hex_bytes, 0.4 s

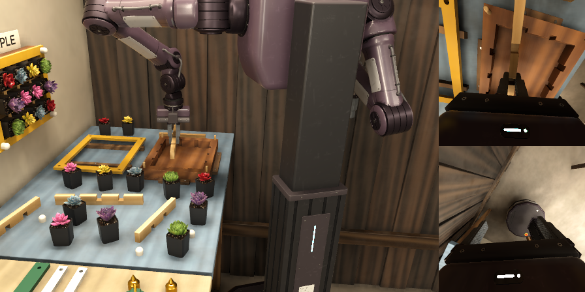R 439 439 1369, 0 100 0, 59 0 -81, 110. L -148 537 1292, 0 100 0, 100 0 5, 13. Base. Camera 1411, 1 40 92, 100 -2 0

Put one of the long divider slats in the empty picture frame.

8008008008008008000006E07F68057FA80699AFEB800800800
